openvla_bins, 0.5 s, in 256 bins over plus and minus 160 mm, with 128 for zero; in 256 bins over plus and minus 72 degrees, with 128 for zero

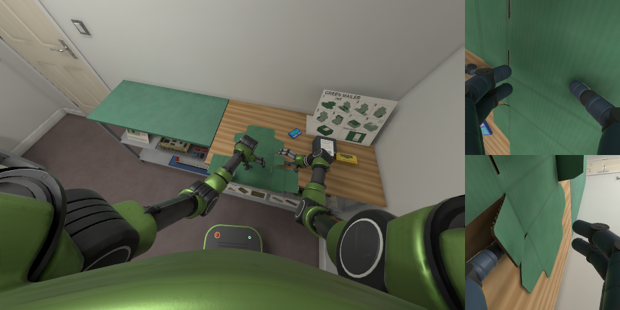R 304 11 964, -78 -22 58, -34 -64 -69, 69, tips 0 -44 146, 12 42 147, -12 42 147. L 147 66 955, 56 48 68, -81 18 55, 66, tips 0 40 145, 12 -43 147, -12 -43 147. Base. Camera 1702, 0 -50 -87

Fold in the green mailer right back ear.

88 111 119 124 137 129 108 128 130 128 128 125 128 128 125 128 128 128 128 128 128 128 148 128 131 128 128 128 128 128 128 128 128 128 128
